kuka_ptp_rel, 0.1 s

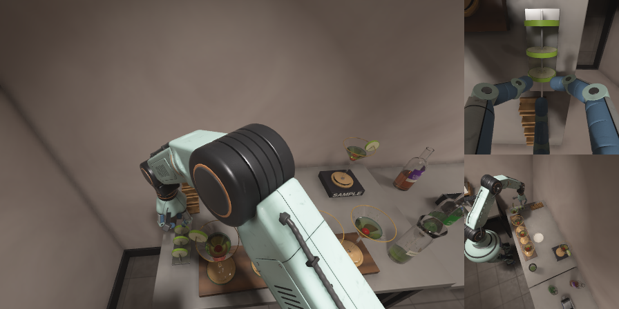R joints -38 44 83 -5 50 -20, 453 356 108, 0 -2 -100, 48 88 -2, 27, tips 0 -21 147, 18 11 146, -19 11 147. Torso joints 311. Base. Camera 54 203 751, 75 -6 -66, -8 -100 0

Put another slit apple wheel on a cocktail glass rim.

PTP_REL {A1 0.09, A2 0.07, A3 -0.04, A4 0.26, A5 -0.15, A6 -0.11}
GRIP(26.4)
